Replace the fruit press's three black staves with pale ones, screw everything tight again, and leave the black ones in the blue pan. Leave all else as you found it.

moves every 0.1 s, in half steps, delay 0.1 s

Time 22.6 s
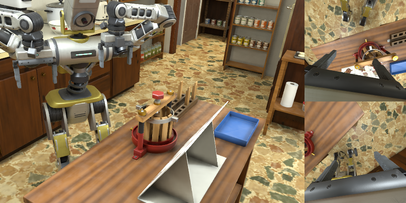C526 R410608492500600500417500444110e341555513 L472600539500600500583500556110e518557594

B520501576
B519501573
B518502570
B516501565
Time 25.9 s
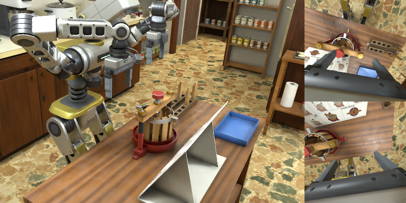C526 R475608491500600500453500412110e405555477 L508600562500600500547500588110e522557632

R494498492499510498500
R492496488499516498500
R490494485501522497500
R486494482501528497500
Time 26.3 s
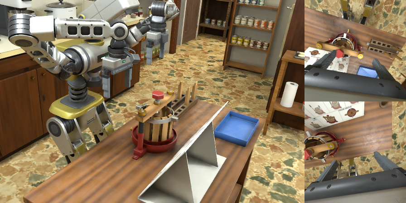C526 R474608490501600500447500415110e403556477 L508600562500600500547500588110e522557632

R482494478501532497500
R481492476502538495500e469504505
R479492473503544494500e465504507
R475492473504548495500
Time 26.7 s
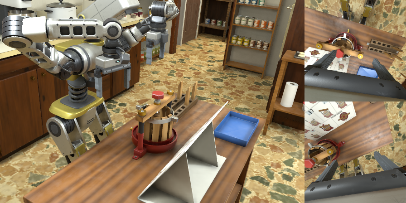C526 R471606485504600500428503431110e397557477 L508600562500600500547500588110e522557632

R474494471504550495500
R472496472506554495500
R470498473508560494500
R469500471511562494500e458522501
